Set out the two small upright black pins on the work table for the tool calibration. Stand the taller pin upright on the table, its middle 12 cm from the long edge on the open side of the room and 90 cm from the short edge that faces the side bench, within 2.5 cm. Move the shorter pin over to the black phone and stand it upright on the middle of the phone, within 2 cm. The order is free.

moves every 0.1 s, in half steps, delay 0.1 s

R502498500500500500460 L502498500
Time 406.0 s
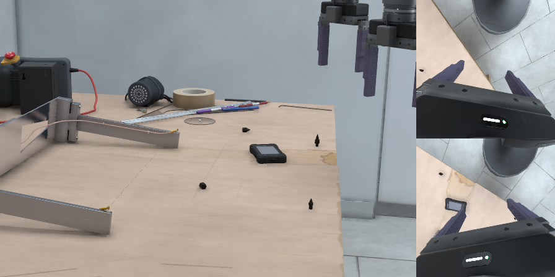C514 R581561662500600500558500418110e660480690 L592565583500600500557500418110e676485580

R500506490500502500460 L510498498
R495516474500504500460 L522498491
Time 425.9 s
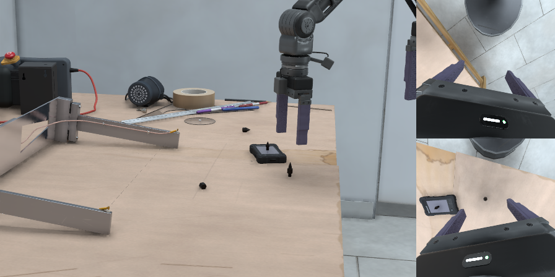C514 R552603654500600500529500404110e616489689 L610565574500600500558500418110e693480573

R502498500
hold
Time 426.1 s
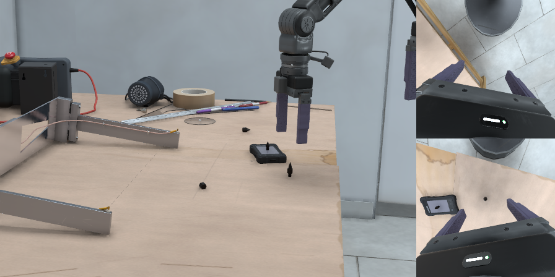C514 R552603654500600500529500404110e616489689 L610565574500600500558500418110e693480573

hold
hold
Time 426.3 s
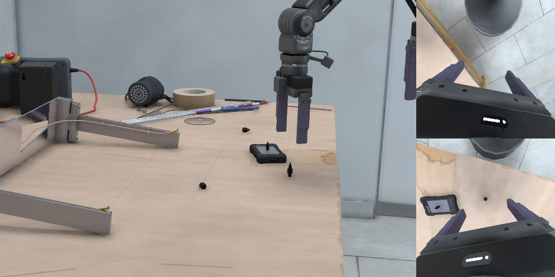C514 R552602654500600500529500404110e616489689 L610565574500600500558500418110e693480573

hold
hold
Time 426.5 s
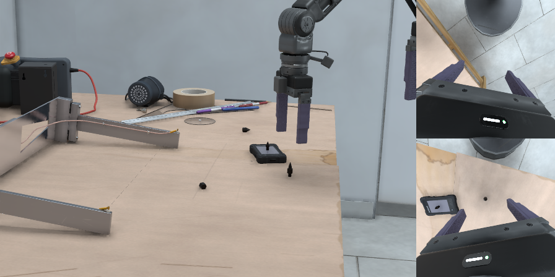C514 R552602654500600500529500404110e616489689 L610565574500600500558500418110e693480573

hold
hold
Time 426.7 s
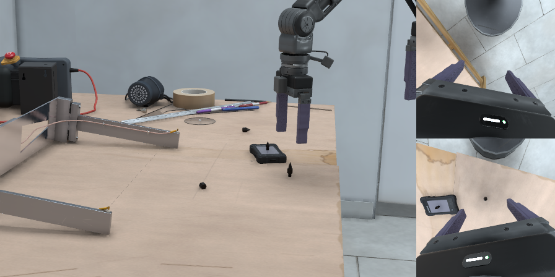C514 R552602654500600500529500404110e616489689 L610565574500600500558500418110e693480573

done
